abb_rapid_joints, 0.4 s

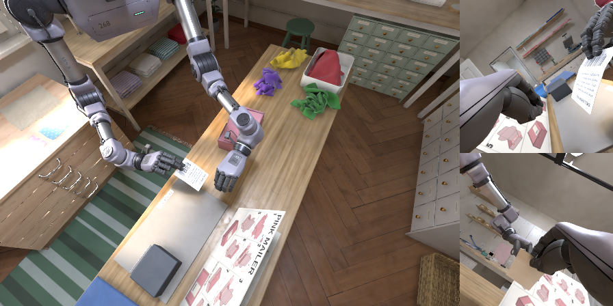R joints -1 6 94 115 -43 -102, 531 -81 988, 69 62 -38, 28 25 93, 0, tips 15 42 124, 21 54 125, 5 52 125, -12 43 55, -28 40 51. L joints 40 -6 55 63 -64 -75, 668 2 974, 24 -52 -82, -35 74 -57, 0, tips 14 -42 123, 21 -51 126, 5 -50 125, -11 -51 121, -29 -52 110. Torso joints 558. Base. Camera 918 -98 1669, -43 26 -87, 54 84 -2
T_ROB_R: MoveAbsJ [-0.9,5.8,93.9,114.8,-42.7,-102.2], vmax, fine, tool0;
T_ROB_R: g_MoveTo 0.0;
T_ROB_R: Set_thumb [15.1,42.2,123.9];
T_ROB_R: Set_index [21.1,54.4,124.6];
T_ROB_R: Set_middle [5.0,52.5,124.9];
T_ROB_R: Set_ring [-11.8,43.4,55.4];
T_ROB_R: Set_little [-27.7,40.1,50.7];
T_ROB_L: MoveAbsJ [39.6,-6.2,55.0,62.7,-64.4,-75.4], vmax, fine, tool0;
T_ROB_L: g_MoveTo 0.0;
T_ROB_L: Set_thumb [14.1,-41.7,123.0];
T_ROB_L: Set_index [20.8,-51.3,125.5];
T_ROB_L: Set_middle [5.0,-50.1,125.4];
T_ROB_L: Set_ring [-11.1,-51.1,121.4];
T_ROB_L: Set_little [-29.0,-51.7,109.7];
Set_torso [558.0];
Set_base [0.0,0.0,0.0];

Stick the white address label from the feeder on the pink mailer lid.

T_ROB_R: MoveAbsJ [-0.8,6.0,93.8,115.0,-42.7,-102.2], vmax, fine, tool0;
T_ROB_R: g_MoveTo 0.6;
T_ROB_R: Set_thumb [17.1,50.2,120.9];
T_ROB_R: Set_index [21.0,50.7,123.7];
T_ROB_R: Set_middle [5.0,48.0,123.2];
T_ROB_R: Set_ring [-11.6,43.5,55.3];
T_ROB_R: Set_little [-27.3,39.4,51.2];
T_ROB_L: MoveAbsJ [39.8,-6.3,54.6,62.8,-64.2,-75.5], vmax, fine, tool0;
T_ROB_L: Set_thumb [14.6,-43.7,122.7];
T_ROB_L: Set_index [20.8,-48.6,124.9];
T_ROB_L: Set_middle [5.0,-49.2,124.7];
T_ROB_L: Set_ring [-11.5,-51.1,121.4];
Set_base [-65.7,104.0,2.3];
